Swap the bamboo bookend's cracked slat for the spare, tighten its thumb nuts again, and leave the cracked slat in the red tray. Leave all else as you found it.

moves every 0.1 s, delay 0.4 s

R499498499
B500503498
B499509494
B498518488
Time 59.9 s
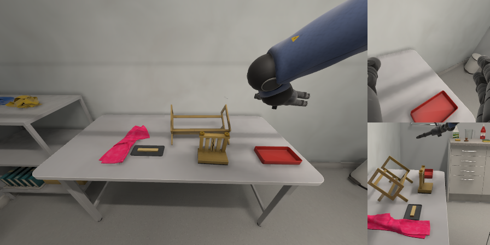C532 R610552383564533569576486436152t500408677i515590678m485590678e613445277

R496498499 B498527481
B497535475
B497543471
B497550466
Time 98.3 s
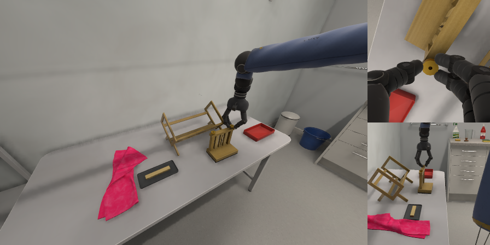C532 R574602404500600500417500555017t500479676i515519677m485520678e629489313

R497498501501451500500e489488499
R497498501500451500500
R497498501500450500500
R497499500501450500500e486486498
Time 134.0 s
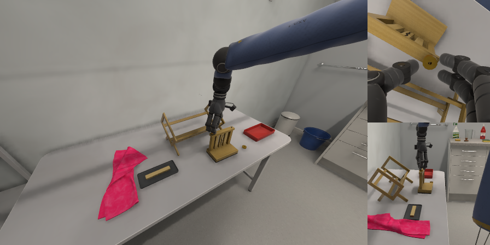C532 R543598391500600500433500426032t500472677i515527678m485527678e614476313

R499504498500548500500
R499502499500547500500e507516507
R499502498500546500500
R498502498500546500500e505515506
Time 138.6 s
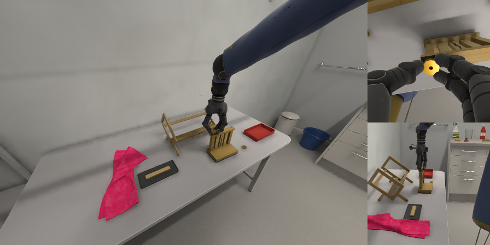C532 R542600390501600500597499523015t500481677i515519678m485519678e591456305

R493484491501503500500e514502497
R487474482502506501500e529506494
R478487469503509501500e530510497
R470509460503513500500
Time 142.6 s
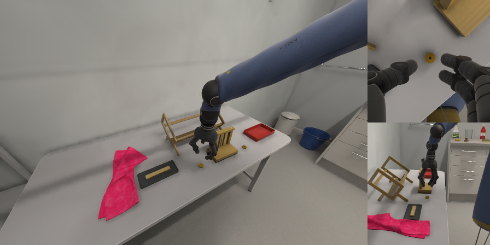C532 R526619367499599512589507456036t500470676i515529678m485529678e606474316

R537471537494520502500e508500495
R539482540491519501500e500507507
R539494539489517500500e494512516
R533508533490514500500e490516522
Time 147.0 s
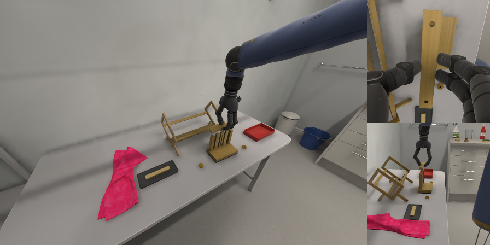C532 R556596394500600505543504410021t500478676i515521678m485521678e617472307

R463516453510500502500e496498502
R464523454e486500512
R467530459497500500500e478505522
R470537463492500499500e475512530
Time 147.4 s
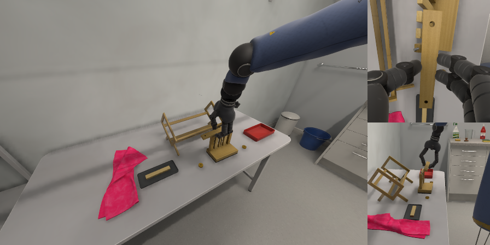C532 R541594375498596529543527414021t500478676i515521678m485521678e625467296

R475544470487500499500e476520536
R479549475483500499500e478529540
R485552483482499499500e482536540
R490551490484499499500
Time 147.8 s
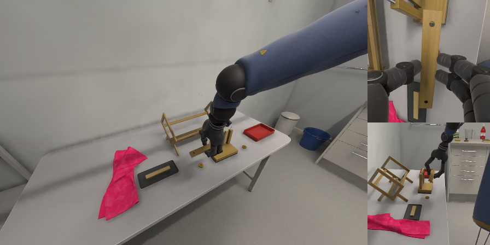C532 R527605357497594533542531415021t500478676i515521678m485521678e618465301

R494541495488500499500
R497532497493500499500
R499521498497500500500
R499512499
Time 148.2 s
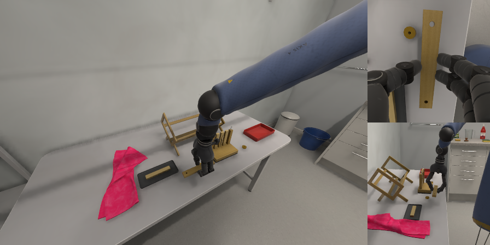C532 R519628347499600509543509410021t500478676i515521678m485521678e606476317

R499507500
R499505500t500509498i500492498m500493498
Rt500503499i500497499m500498499
Rt500499500i500501500m500501500
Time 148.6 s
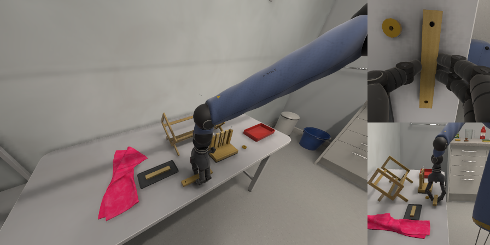C532 R518641345500600500543500410021t500478676i515521678m485521678e603489327

Rt500498500i500502500m500502500
Rt500497500i500504500m500503500
R499500499t500496500i500505500m500504500
Rt500492500i500508500m500507500e498499500
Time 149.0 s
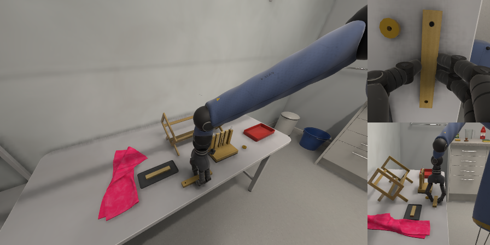C532 R518643345500600500543500410022t500477677i515521678m485522678e603491329

Rt500492500i500508500m500508500
Rt500492500i500507500m500507500
Rm500505500
hold
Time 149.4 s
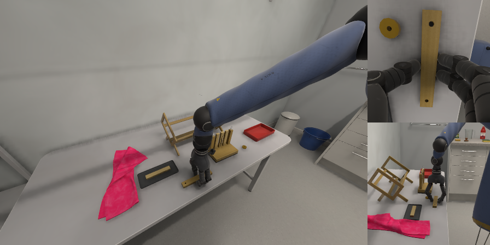C532 R518643345500600500543500410027t500474676i515525678m485525678e603491329

Rt500505499i500497500m500497500
Rt500511498i500493499m500492499
Rt500513497i500491498m500490498
Rt500510497i500492498m500492498
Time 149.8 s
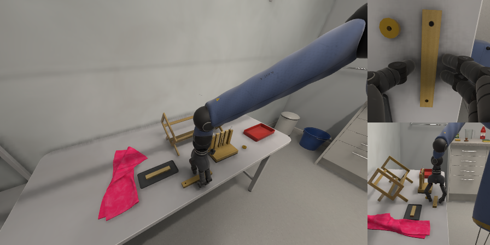C532 R518643345500600500543500410043t500466676i515531677m485531678e603490328

R499496500501500500500t500494502i500504501m500504501
R500477500503500500500t500490503i500506502m500507502
R501456500506500501500t500495503i500503502m500503502
R504444504511500502500t500505500i500496500m500496500e520462465
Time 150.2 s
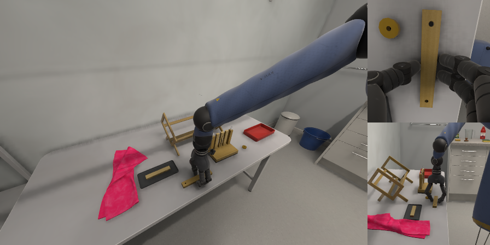C532 R518643345500600500543500410025t500477674i515524676m485524676e603490328

R509440509515500503500t500503500i500498500m500497500e527461457
R515442518516500505500t500502500i500499500e540472454
R521447526514500507500t500506498i500495499m500495499e549482452
R527456533508499510500t500501500i500499500m500499500e554494453
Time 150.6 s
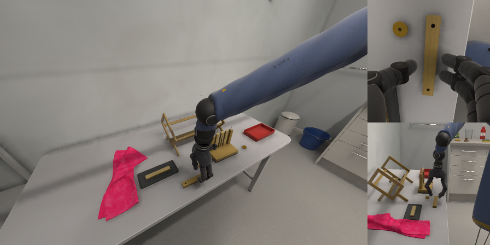C532 R519630346498600507543507410035t500470677i515528678m485528678e606484323

R530463538503498512500t500505499i500496499m500496499e559509458
R533470543495498514500t500499501i500501501m500500501e561527469
R535477546487497517500t500498501i500500501e553538482
R535484546482495518500e537540497
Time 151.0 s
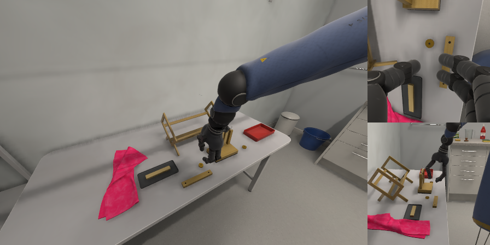C532 R526606356490595528541530414025t500476676i515524677m485524678e621470303

R533490543480494517500e519536512
R531497542478495517500e505535526
R529502540478495516500e492533536
R526511537480495515500e483532542
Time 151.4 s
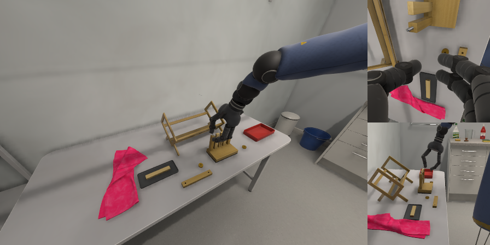C532 R541594375467593516538528412025t500476676i515524678m485523678e644478289

R522520531482496513500e478532544
R513516518488497508500e483523531
R502506505e492511514
R497499498
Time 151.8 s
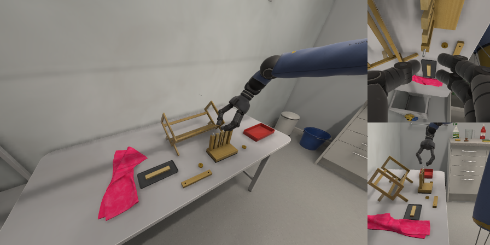C532 R555593392444581483540509409026t500475677i515523678m485523678e647492298

hold
hold
hold
R498501500
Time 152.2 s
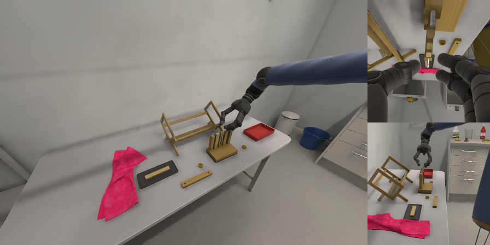C532 R560598398437571470543500410026t500475677i515523678m485523678e641501309

R498501500
hold
hold
R499518500499500501500
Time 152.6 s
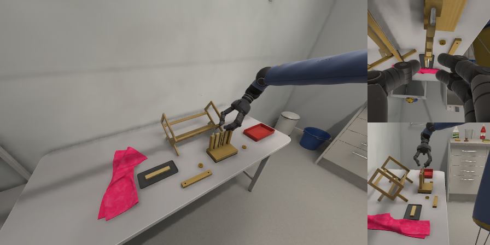C532 R560599398437572470543500410026t500475677i515523678m485523678e641501310

R499537501498500503500
R499540501498500504500
R499529500499500503500
R499518499500500502500
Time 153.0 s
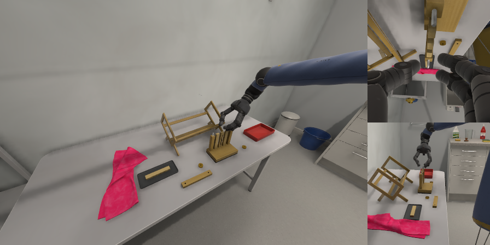C532 R559600399437572470543500410026t500475677i515523678m485523678e641501310

R499511498500501501500
R499505499
hold
hold
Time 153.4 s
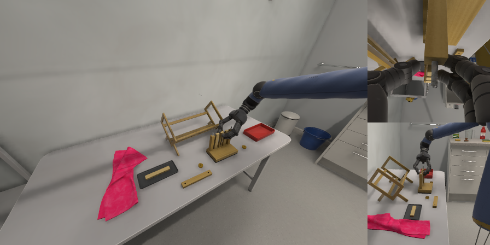C532 R559616399434568468544500410026t500475677i515523678m485523678e642512314

Rt500504500i500496500m500495500
Rt500505500i500495500m500494500
Rt500505500i500495500m500494500
Rt500505500i500495500m500494500
Rt500505500i500495500m500494500
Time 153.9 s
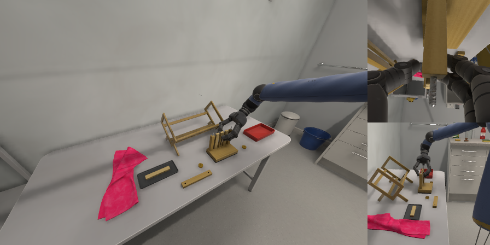C532 R559618399433567468543500410026t500475677i515523678m485523678e643515315

Rt500505500i500495500m500494500
Rt500502500i500494500m500497500
Rt500503499i500498499m500497499
Rt500508497i500495498m500493497
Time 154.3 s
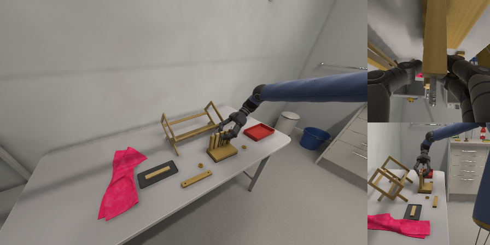C532 R559618399433567468543500410014t500481677i515518678m485517679e643515315

Rt500513494i500492496m500489495
Rt500515494i500490496m500488495
Ri500489496
Rt500514494
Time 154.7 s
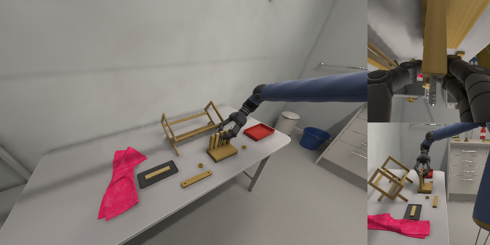C532 R559618399433567468543500410009t500483677i515515679m485514679e643515315

hold
hold
hold
R499498499
R499497498
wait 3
R499494499
R499489499
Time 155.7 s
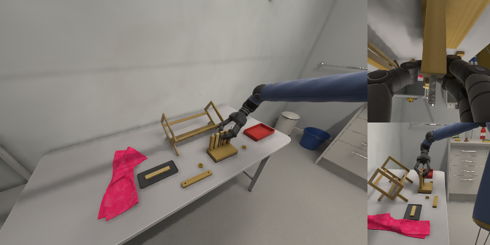C532 R559618399433567468543500410006t500484676i515514678m485513678e643515315

R499483499
R499478499
R499471500
R499469500
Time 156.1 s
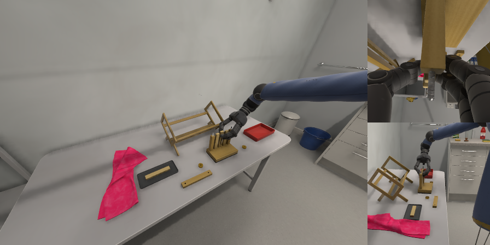C532 R559616398433567468543500410006t500484676i515514678m485513678e643515314

R499480499
R499492499
hold
hold
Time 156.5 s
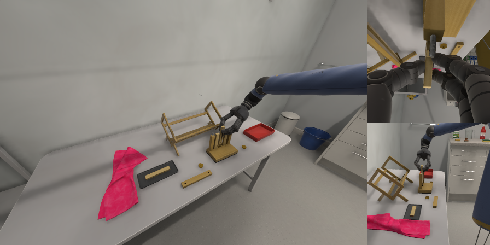C532 R559606399433567469543500410006t500484676i515514678m485513678e643510312

R490490516
R486482532500499499500
R501483539503499494500
R524487538507500488500
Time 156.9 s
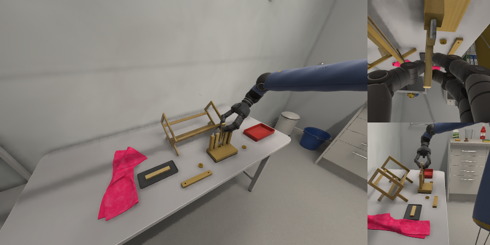C532 R559603399433567468543500410006t500484676i515514678m485513678e643507311

R543490530510500483500
R552494523511500480500
R556498520512500478500e471475502
R557501519513499476500e480487503
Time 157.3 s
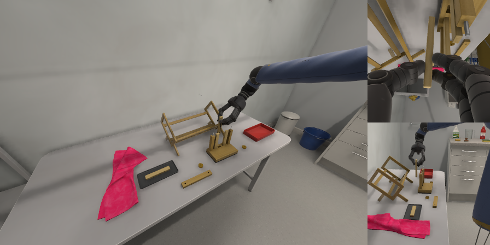C532 R560597412437572470543500410006t500484676i515514678m485513678e631503318

R555504517514499474500e491497503
R554505516514499473500e502505502
R554507514513499473500e511513501
R555510513513499473500e518519501
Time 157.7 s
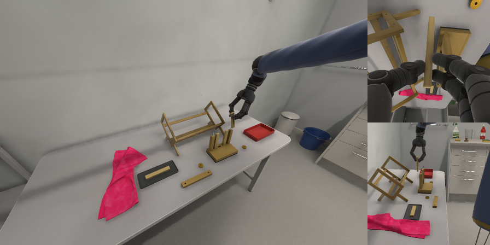C532 R584596424461590483544502410006t500484676i515514678m485513678e618489320

R555516512512499474500e520522501
R554519512512499475500e518521501
R551526512512499476500e516524503
R546531510511500478500e516530505
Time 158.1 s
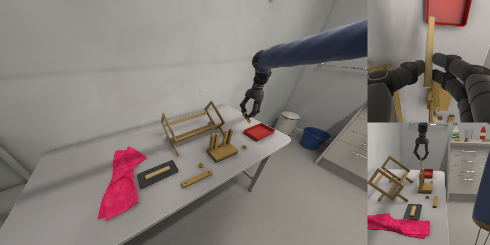C532 R610600431497600502546503411006t500484676i515514678m485513678e619489319

R533537507509500481500e512532508
R520538504507500486500e512535508
R509524501505500492500e510527506
Re505514503
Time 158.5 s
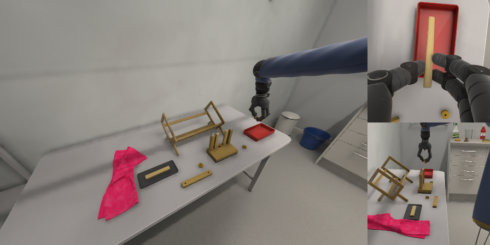C532 R634610437531593518548501412006t500484676i515514678m485513678e628498318

hold
R498498498500499499500
R499499499
hold
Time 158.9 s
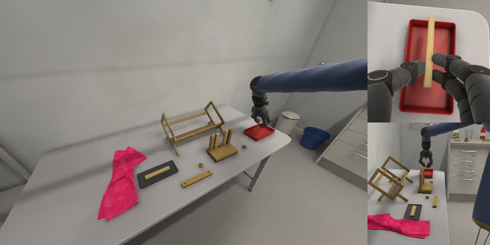C532 R642623439546585525548500412006t500484676i515514678m485513678e633510320

hold
hold
R496518494500502500500
R494536490e510534506
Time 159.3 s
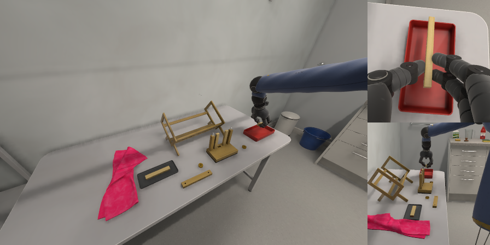C532 R642623439546585526549500413006t500484676i515514678m485513678e633510320

R495537492e512537505
R499525497501501500500
R498513499
R498508499
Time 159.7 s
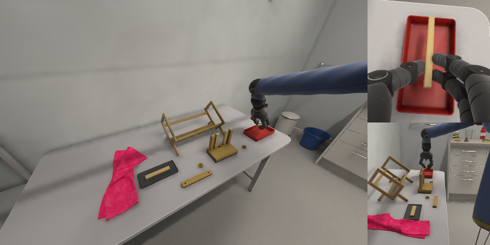C532 R641628438546585525548500412006t500484676i515514678m485513678e634512321

R499505499
R499503499t500510496i500491496m500491496
R499502499t500503499i500497499m500497499
Rt500499500i500501500m500501500
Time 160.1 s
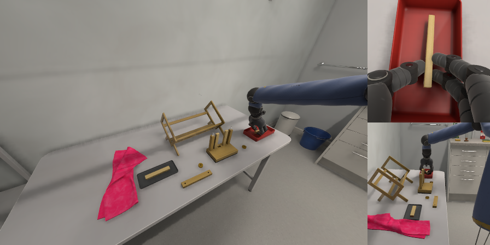C532 R641639436547585525547501412006t500484676i515514678m485513679e637522322

Rt500498500i500503501m500503501
Rt500498499i500504500m500504500
Rt500497499i500505500m500506501
Rt500495500i500505500m500510501
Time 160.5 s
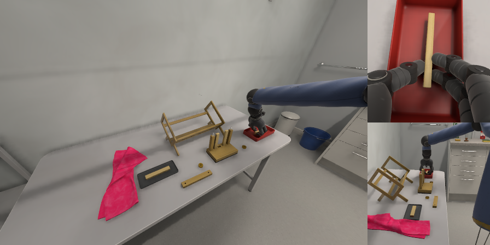C532 R641640437547585525547500412008t500483677i515514678m485513678e637523323

R499500499t500497500m500511501
Rm500512502
Rm500511502
Rm500510503
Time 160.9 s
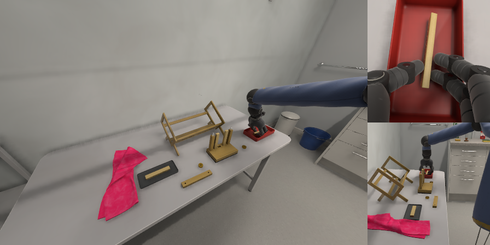C532 R641640437547585525547500412014t500480676i515519678m485514677e637523323

hold
hold
Rm500506503
R499489499
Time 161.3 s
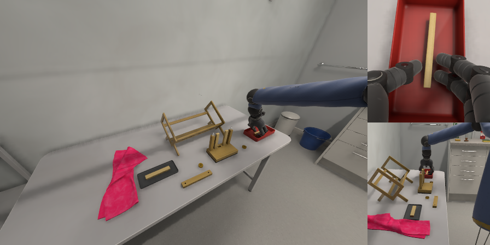C532 R641640437547585525547501412021t500477676i515521679m485521677e637523323

R499469499
R496450497502499501500t500494501i500506500m500505500
R490440493505498504500m500501499e514470477
R481439489508497507500t500495500m500499498e520470471
R471444485509497508500
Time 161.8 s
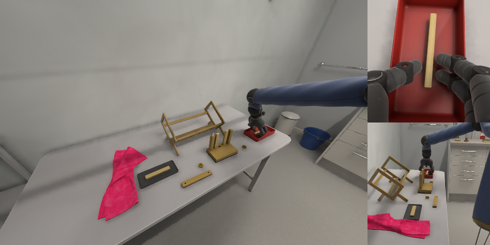C532 R641639436547585525547500412023t500477676i515521679m485526679e637522322

R462453481509497508500
R455460478509497508500
R450466475509496509500
R448471474509496509500e518493475
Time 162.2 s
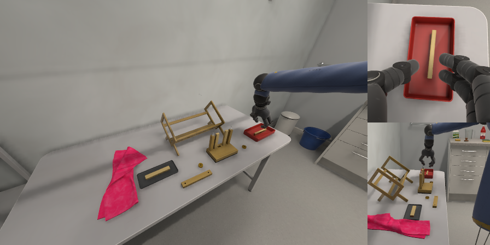C532 R636615434541585533549509413032t500472677i515527679m485528679e643508312

R447475473509497509500e515495478
R444479473509497510500e512497483
R443484473508496509500e510499487
R443486473506496509500e505499493
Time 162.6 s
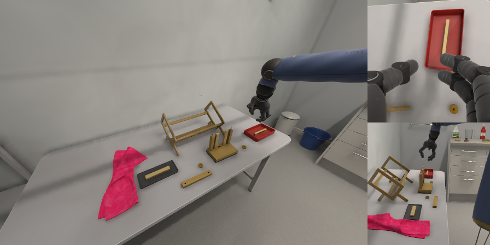C532 R617597425529583547551528419033t500471676i515527679m485527678e652501298

R442490472505497509500e501499498
R441492472503497508500e496497503
R440494472501497507500e490495508
R440496472500498506500e484492513
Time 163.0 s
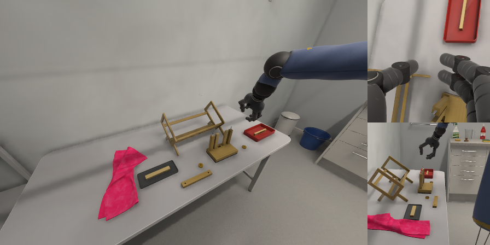C532 R593588414516578560550546427033t500471676i515527679m485527678e656497291

R441498473498498505500e479490517
R440500473495498505500e473488521
R440502473493499504500e468487524
R441504473492499503500e463488525
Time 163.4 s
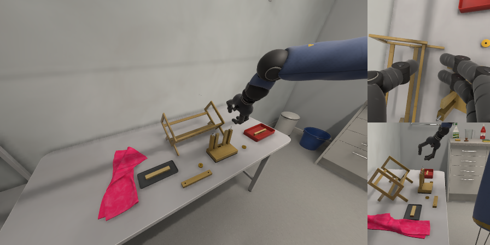C532 R568584402505576565547555432033t500471676i515527679m485527678e653494292

R440507473490499502500e459488526
R442509473488499501500
R442511474487499501500
R443515475486500500500
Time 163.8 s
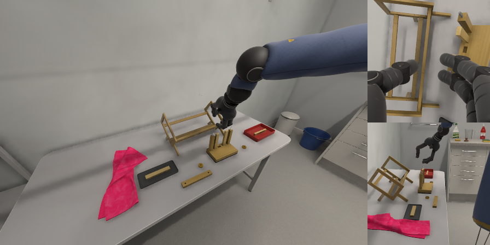C532 R543584391499579561545555429033t500471676i515527679m485527678e640487302

R444518475485500499500e450502530
R445522476485500499500e450507529
R446526477485500500500e452515530
R450532478485500499500e454522531
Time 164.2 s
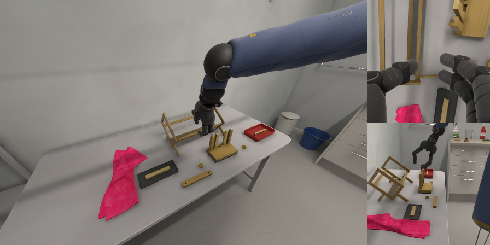C532 R517589379496588547544544422033t500471676i515527679m485527678e620482314

R455539480486500499500e456529531
R461546483487500499500e461535529
R471548488488500499500e470538526
R481548492490500500500e479539522
